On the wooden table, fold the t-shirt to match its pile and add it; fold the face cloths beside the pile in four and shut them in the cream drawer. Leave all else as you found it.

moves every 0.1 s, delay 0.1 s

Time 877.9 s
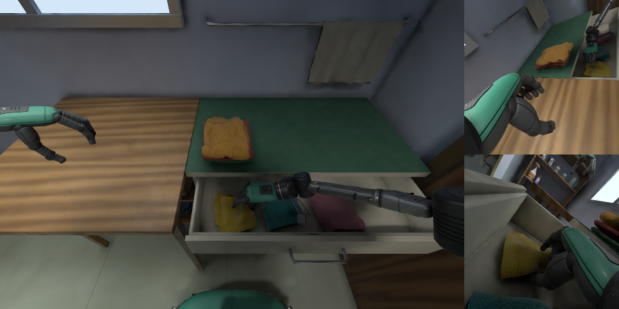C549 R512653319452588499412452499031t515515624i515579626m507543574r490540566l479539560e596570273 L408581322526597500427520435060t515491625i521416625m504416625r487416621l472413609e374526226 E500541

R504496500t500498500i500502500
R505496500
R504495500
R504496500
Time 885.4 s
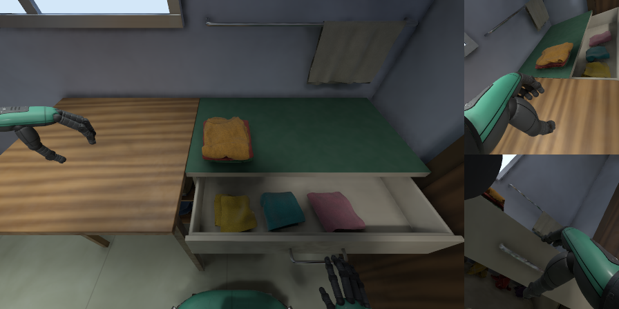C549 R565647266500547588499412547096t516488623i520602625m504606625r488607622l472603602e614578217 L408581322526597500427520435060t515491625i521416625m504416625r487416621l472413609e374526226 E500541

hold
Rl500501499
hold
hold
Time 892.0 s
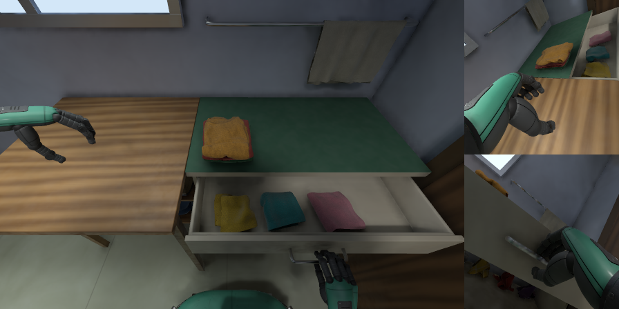C549 R565652277499547588499412547028t515526624i521568625m504569625r488569622l473571609e611582221 L408580322526597500427520435060t515491625i521416625m504416625r487416621l472413609e374526226 E500541

hold
Rt500504500i500496500m500496500r500494500l500495500
hold
Rt500504500m500496500r500494500l500495500
Rt500504500i500496500m500495500r500494499l500495500
Ri500496500r500494500l500495500
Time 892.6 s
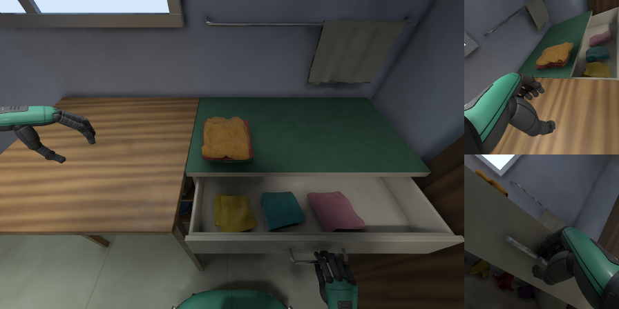C549 R565652277499547588499412547020t515529624i521565625m504565625r488563622l472566609e611582221 L408580322526597500427520435060t515491625i521416625m504416625r487416621l472413609e374526226 E500541

Rt500503500i500496500m500495500r500494500l500495500
Rt500504500i500496500m500495500r500495500l500495500
Rt500504500i500496500m500495500r500494500l500495500
Rt500504500i500496500m500495500r500497500l500494500
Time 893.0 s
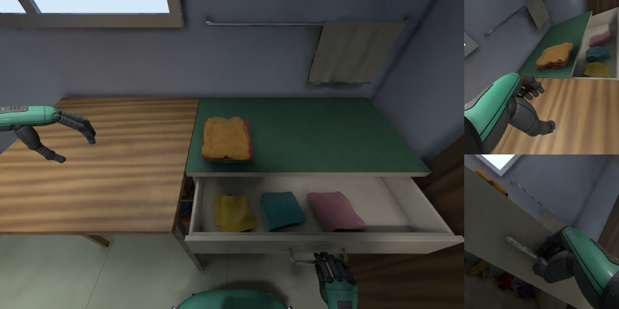C549 R565652277499547588499412547011t515533624i521560625m504559625r488556622l472560609e611582221 L408580322526597500427520435060t515491625i521416625m504416625r487416621l472413609e374526226 E500541

Rt500504500i500496500m500495500r500500499l500495500
Rt500504500i500496500m500495500
Rt500504500i500496500m500496500l501499500
Rt500501500i500495500
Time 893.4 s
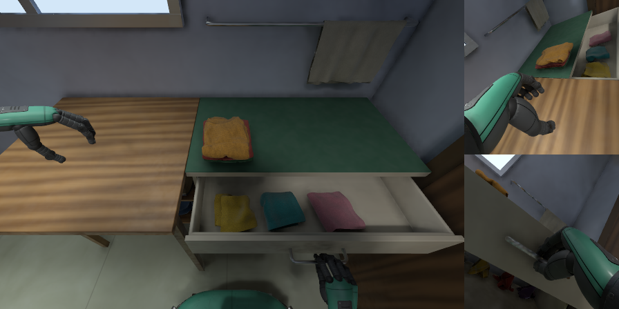C549 R565652277499547588499411547001t515537624i521555625m504553625r488556622l472555610e611582221 L408581322526597500427520435060t515491625i521416625m504416625r487416621l472413609e374526226 E500541

Rt501511496i500495498m500497498r500499499l501498499
Rt503524489i499488494m500494496r500497499l500497499
Rt505534481i498483490m501491494r500496498
Rt504532483i498484492m501492496
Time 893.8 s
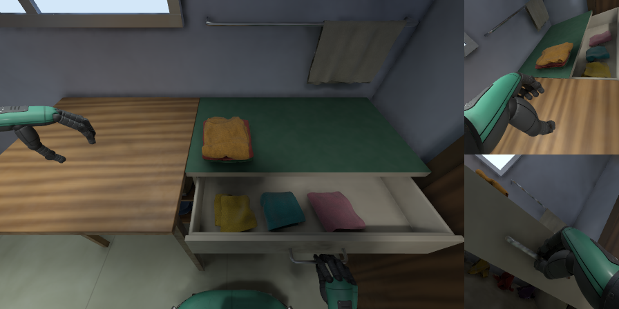C549 R565652277499547588499412547000t516540624i521553625m504551625r488555621l472555609e611582221 L408581322526597500427520435060t515491625i521416625m504416625r487416621l472413609e374526226 E500541

R500499498500500501500r501496499l501496499
Rm500495498
Rm500495497r500499500l502494498
Rr500499500
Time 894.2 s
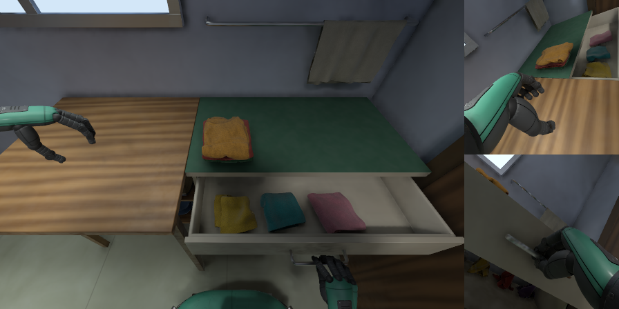C549 R565653277500547588499412547000t516543623i527549623m505547623r488552620l472556610e611582221 L408580322526597500427520435060t515491625i521416625m504416625r487416621l472413609e374526226 E500541

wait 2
R499498504i493486493r500498499l503494498
R499498510
R499497516
R499496521t506530484l499499500
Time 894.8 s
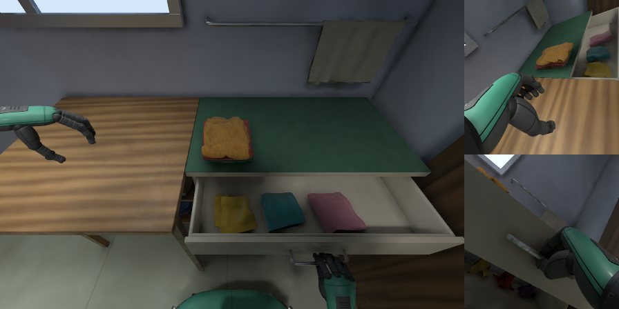C549 R565653279499547588499412547000t514543622i519550624m504546622r488550620l474552609e611582222 L408580322526597500427520435060t515491625i521416625m504416625r487416621l472413609e373526226 E500541

R500496525
R500496525
R499496524l500499500
R499496524
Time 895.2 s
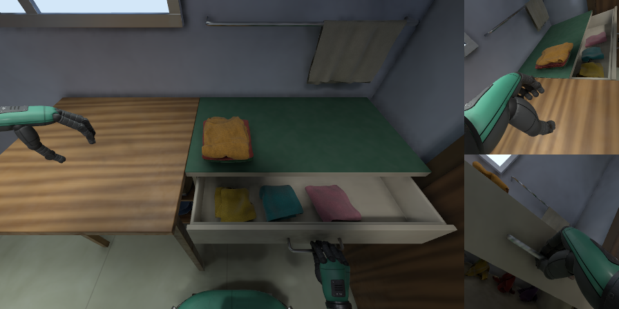C549 R565653288499547588499412547000t513543622i518550624m504546623r488550619l473552609e610582224 L408580322526597500427520435060t515491625i521416625m504416625r487416621l472413609e373526226 E500541

R499496524
R499496524l500498499e500499511
R499496524e499499512
R499496524
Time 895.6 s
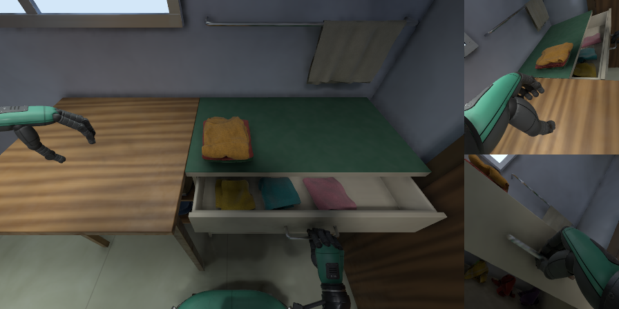C549 R565653297499547588499412547000t513543622i518550624m504546623r488550619l473552609e610583228 L408580322526597500427520435060t515491625i521416625m504416625r487416621l472413609e373526226 E500541

R499496524
R499496524
R499496524
R499496525
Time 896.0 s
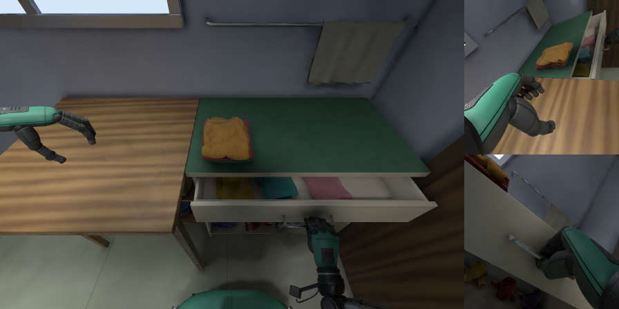C549 R565653307499547588499412547000t513543622i518550624m504547623r488550619l472552609e608584231 L408581322526597500427520435060t515491625i521416625m504416625r487416621l472413609e373526226 E500541

R499496525
R499496524
R499496524
R499496524
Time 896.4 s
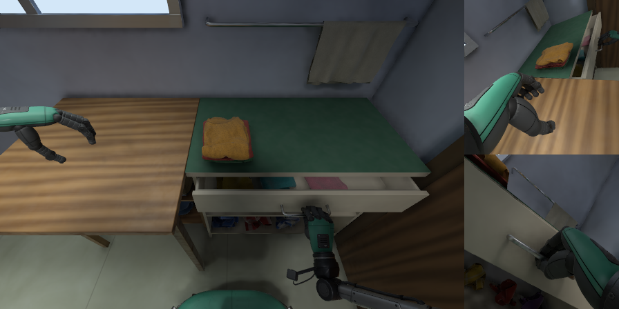C549 R565653317499547588499412547000t513543622i518550624m504547623r488550619l472552609e607585234 L408581322526597500427520435060t515491625i521416625m504416625r487416621l472413609e373526226 E500541

R499495524
R499495523
R499496520e497500511
R499495515
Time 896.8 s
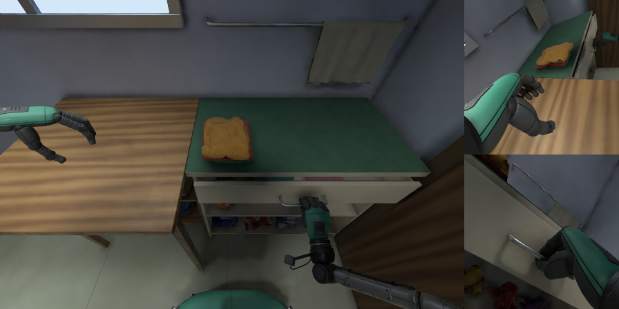C549 R565653325499547588499412547000t513543622i518550624m504547623r488550619l472552609e604586238 L408581322526597500427520435060t515491625i521416625m504416625r487416621l472413609e373526226 E500541

R498495509
hold
hold
hold
R499496503
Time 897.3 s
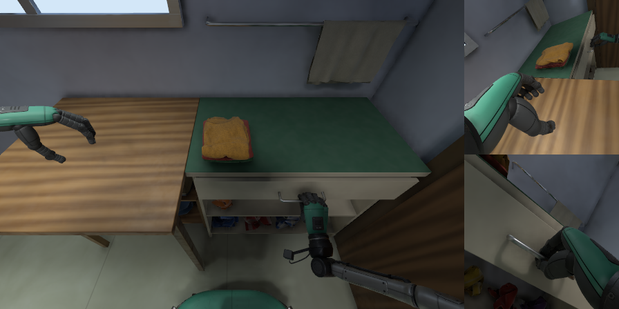C549 R565653328499547588499412547000t513543622i518550624m504547623r488550619l472552609e603586240 L408580322526597500427520435060t515491625i521416625m504416625r487416621l472413609e373526226 E500541

R499496505
R498495507
R498495508
R499495508
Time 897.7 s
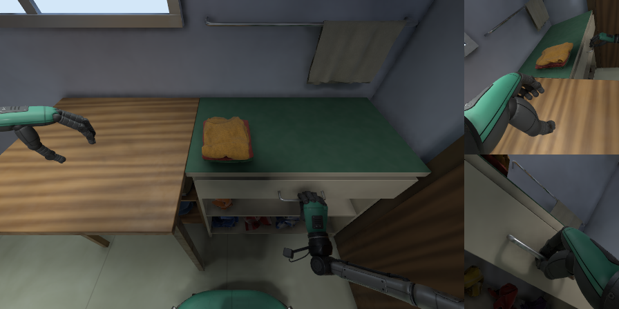C549 R565653329499547588499412547000t513543622i518550624m504547623r488550619l472552609e603586240 L408580322526597500427520435060t515491625i521416625m504416625r487416621l472413609e373526226 E500541

R499495508
R499495508
R499495508
R498495508
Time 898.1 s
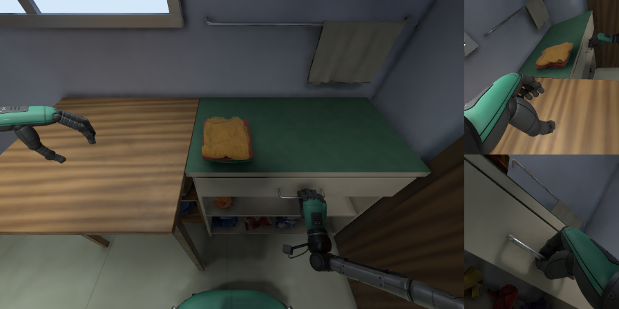C549 R565653332499547588499412547000t513543622i518550624m504547623r488550619l472552609e602587241 L408581322526597500427520435060t515491625i521416625m504416625r487416621l472413609e373526226 E500541

R498495508
R499495508
R499495507
R498495507
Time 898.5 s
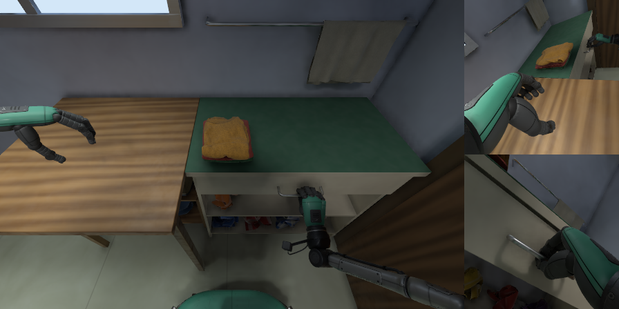C549 R565653334499547588499412547000t513543622i518550624m504547623r488550619l472552609e602587242 L408581322526597500427520435060t515491625i521416625m504416625r487416621l472413609e373526226 E500541

R498495508
R499495508
R499495508
R498495508
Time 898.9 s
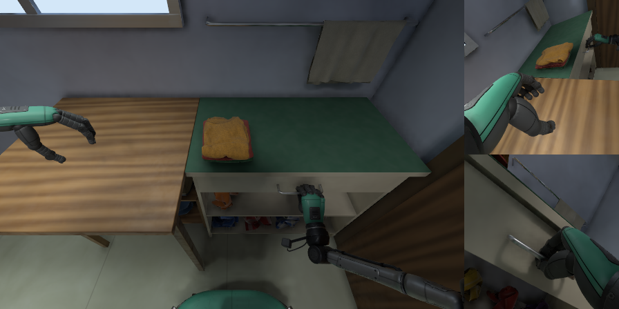C549 R565653336499547588499412547000t513543622i518550624m504547623r488550619l472552609e601587243 L408581322526597500427520435060t515491625i521416625m504416625r487416621l472413609e373526226 E500541

R498495508
R499495508
R499495508
R498495508
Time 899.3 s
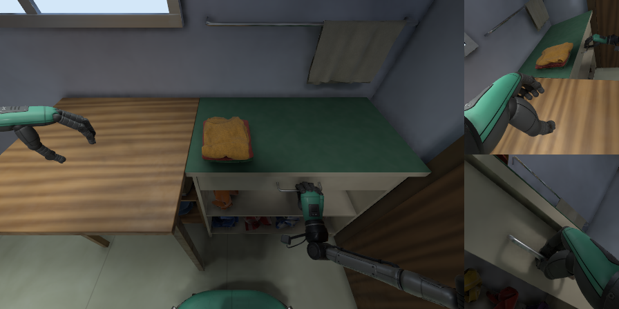C549 R565653339499547588499412547000t513543622i518550624m504547623r488550619l472552609e600588244 L408581322526597500427520435060t515491625i521416625m504416625r487416621l472413609e373526226 E500541

R498495508
R498494508
R499494508
R499494509
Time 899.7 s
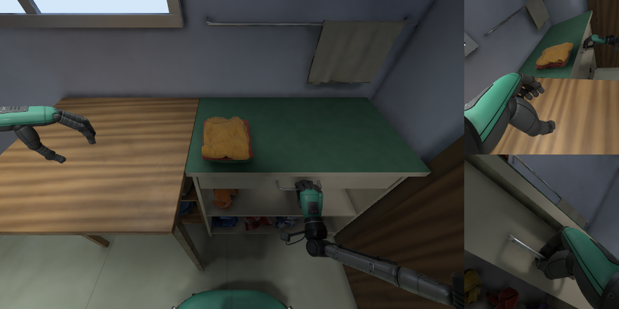C549 R565653341499547588499412547000t513543622i518550624m504547623r488550619l472551609e599588245 L408580322526597500427520435060t515491625i521416625m504416625r487416621l472413609e373526226 E500541

R499494511
R499493511
R500499497500500500500i501486493
hold
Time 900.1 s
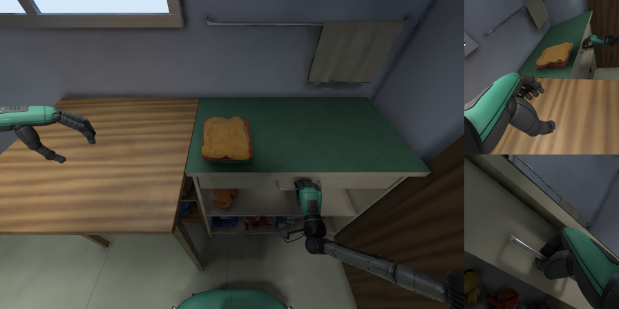C549 R565653342499547588499412547000t513542623i519549623m504547623r488550619l473550608e598588246 L408580322526597500427520435060t515491625i521416625m504416625r487416621l472413609e373526226 E500541

hold
hold
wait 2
R499498499t505526486i498488494m500496498r500501501l500501501
R499499498t502509495i499500499m499508502r499509502l497508502
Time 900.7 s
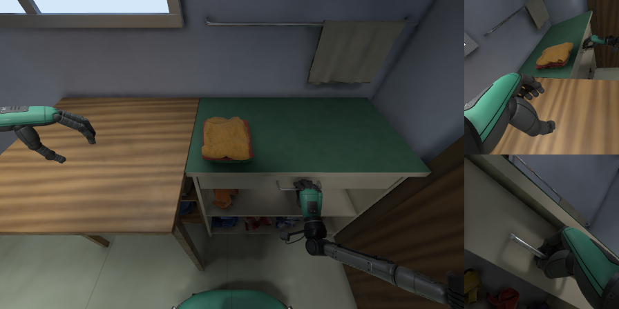C549 R565654342499547588499412547000t514545622i522550624m504547623r488550619l473550608e598589246 L408581322526597500427520435060t515491625i521416625m504416625r487416621l472413609e373526226 E500541

Rt500484501i500517502m498521503r500516502l498520502
R499499497t500471502i500523502m499524503r500520501l500523500
R500499496t500469503i501519502r500514500l502518499
R501499498t500482501i501520501m500514501r500511500
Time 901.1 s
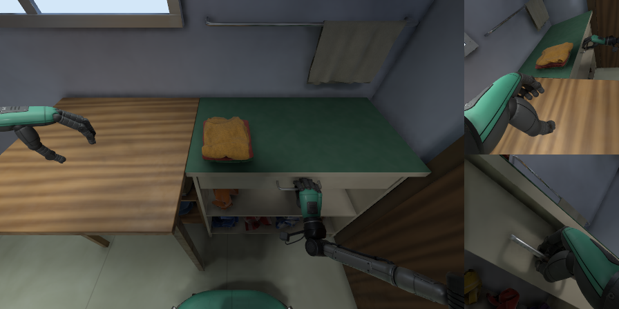C549 R565654341499547588499412547012t514533623i522560625m503561624r488565622l471568611e598589246 L408581322526597500427520435060t515491625i521416625m504416625r487416621l472413609e374526226 E500541

R501499500t500495500i499517500m501515500l500504499
R501499500i498516500m502514500r500504500
R501499500t500502500i497514500m502512500l500501500
R502499500t501502500m502509501
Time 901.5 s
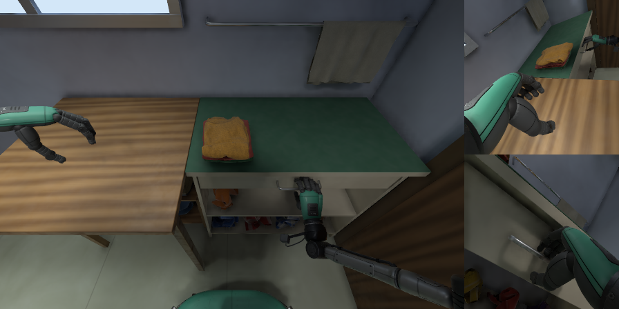C549 R564653340499547588499412547043t514516624i522574624m504575624r488575622l472577609e599588245 L408581322526597500427520435060t515491625i521416625m504416625r487416621l472413609e373526226 E500541

R502498500i498509501
R501499500i499507501m500504502
R501499500i500506501m500502502
R501499499i500505501m499500502
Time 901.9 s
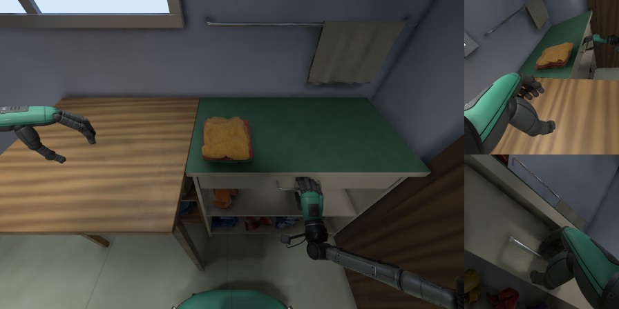C549 R565653339499547588499412547046t515518624i519579625m506581625r488576621l473578609e600588244 L408581322526597500427520435060t515491625i521416625m504416625r487416621l472413609e374526226 E500541

Ri500504501m499500501
R501500500i501502501m499499501
R501500500i501501501m499498500
Ri501500500m499496499
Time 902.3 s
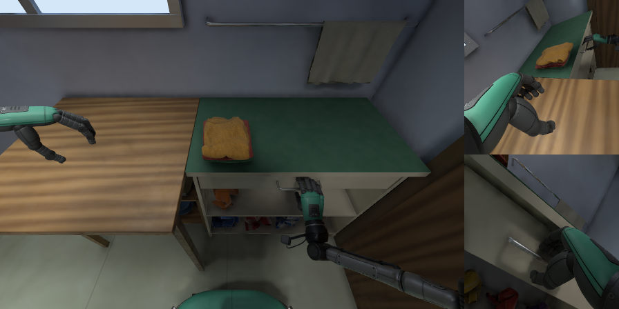C549 R565652338499547588499412547046t515518624i520580626m505580626r488576621l473578609e600588244 L408581322526597500427520435060t515491625i521416625m504416625r487416621l472413609e374526226 E500541

R500501500i501500500m500496499
Ri501500500
Ri501499500
Ri501498500
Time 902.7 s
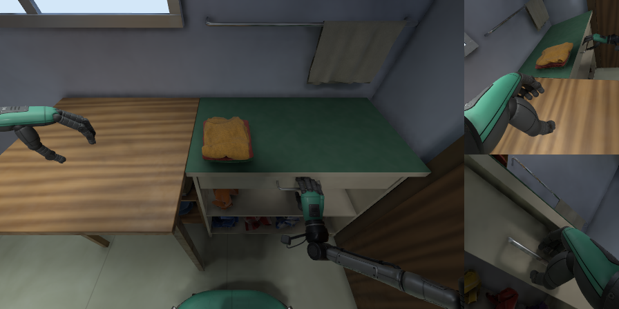C549 R565652338499547588499412547044t515518624i521579626m504576625r488576621l473578609e600588244 L408581322526597500427520435060t515491625i521416625m504416625r487416621l472413609e374526226 E500541

R500501499
R500501499i500498500
hold
hold
R500497495
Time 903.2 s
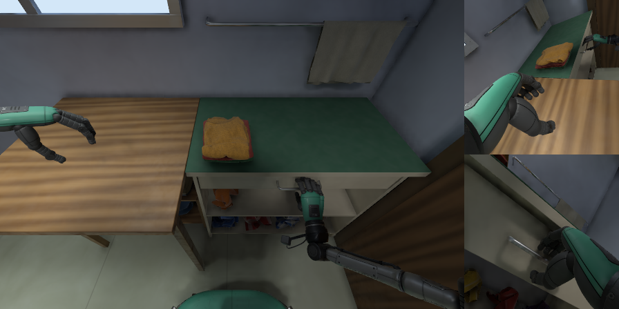C549 R565653338499547588499412547042t515518624i522576626m504576625r488576621l473578609e600588244 L408581322526597500427520435060t515491625i521416625m504416625r487416621l472413609e374526226 E500541

R500494489t500499501m500501500r500501500l500501500
R501492484
R500490482t500497501i500502500m500503500r500503500l500503500
R501489481t500498500
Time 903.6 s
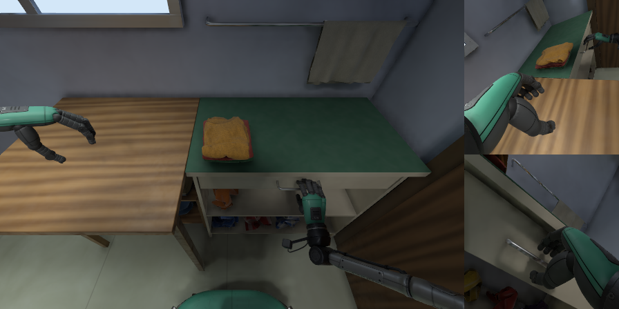C549 R565651334499547588499412547044t515517625i521576626m504576625r488577621l473578609e603586241 L408581322526597500427520435060t515491625i521416625m504416625r487416621l472413609e374526226 E500541

R501489481m500501500
R501489481t500496500i500504500m500503500r500504500l500504500e512490493
R501489481t500498500i500502500m500501500r500502500l500502500e512489494
R501489481t500494500i500506500m500506500r500505500l500504500
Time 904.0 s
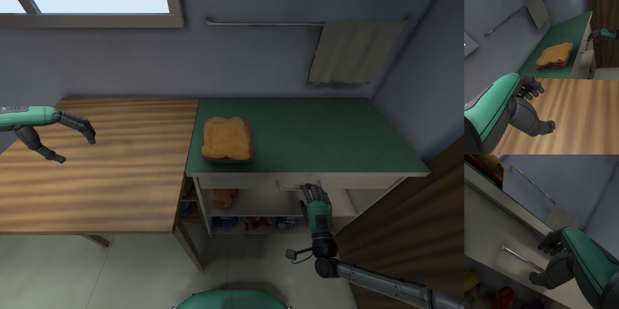C549 R565646326499547588499412547048t515515625i521578626m504579626r488579621l473582609e609582237 L408581322526597500427520435060t515491625i521416625m504416625r487416621l472413609e374526226 E500541

R501489481t500498500i500502500m500502500r500501500l500501500
R501488481t500493500i500507500m500507500r500506500l500506500
R501489481t500498500i499502500m500502500r500502500l500502500
R502488482t500493500i499507500m500507500r500507500l500506499
